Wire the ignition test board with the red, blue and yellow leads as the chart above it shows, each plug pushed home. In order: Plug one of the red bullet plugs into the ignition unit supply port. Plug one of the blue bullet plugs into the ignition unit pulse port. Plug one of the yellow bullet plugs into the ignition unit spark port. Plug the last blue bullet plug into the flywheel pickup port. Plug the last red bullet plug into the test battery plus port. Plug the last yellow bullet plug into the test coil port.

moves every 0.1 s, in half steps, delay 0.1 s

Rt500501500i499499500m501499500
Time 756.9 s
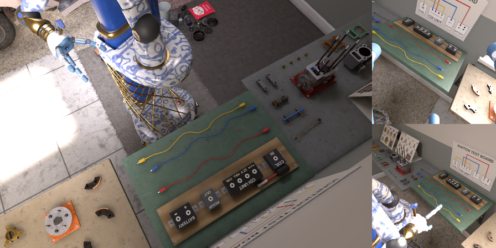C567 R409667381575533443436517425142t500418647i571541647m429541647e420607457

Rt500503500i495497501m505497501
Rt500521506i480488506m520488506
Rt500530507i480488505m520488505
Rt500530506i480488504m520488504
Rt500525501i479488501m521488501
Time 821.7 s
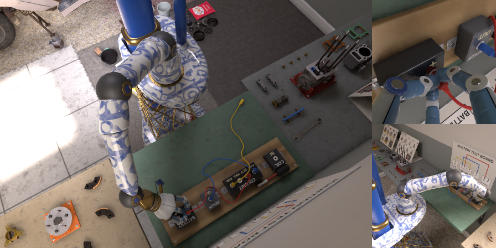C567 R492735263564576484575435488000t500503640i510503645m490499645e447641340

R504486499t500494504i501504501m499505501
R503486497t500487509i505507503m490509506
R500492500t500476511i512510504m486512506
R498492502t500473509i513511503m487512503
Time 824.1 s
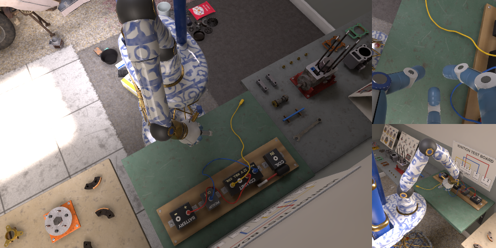C567 R512715336551582526533510406028t500478646i520511646m481511646e468604374

R586520585544534522500
R586520583544534524500
R584522582544532524500
R583526580541532526500
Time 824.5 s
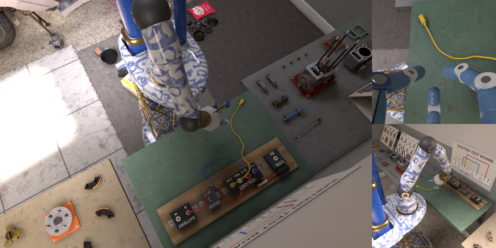C567 R530719354545579541506543410028t500478646i520511646m481511646e476604372

R579528577539530525500
R572530571536528524500
R562532563532526522500
R548540550527520518500
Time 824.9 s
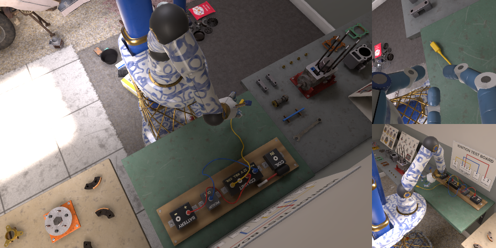C567 R546725370540575553478564427028t500478646i520511646m481511646e487609367

R534544538521516515500
R523544526514512511500
R514536520508508508500
R506522510505504503500
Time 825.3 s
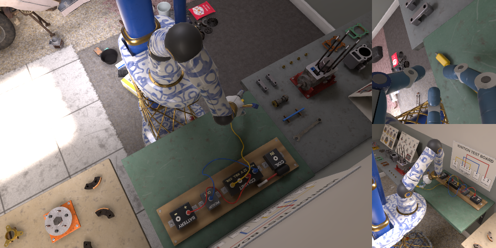C567 R553734378538571559463570439028t500478646i520511646m481511646e496616359

R503508503502502500500
R500500500
hold
R502502500
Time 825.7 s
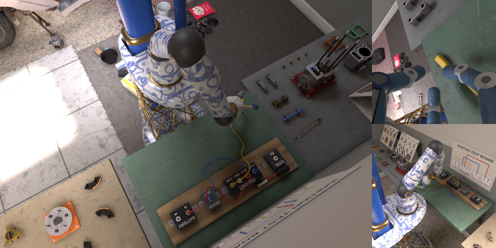C567 R553736379538571560462571441028t500478646i520511646m481511646e497619357

R513512507500502500500
R523524515
R525530518500502500500
R521532515
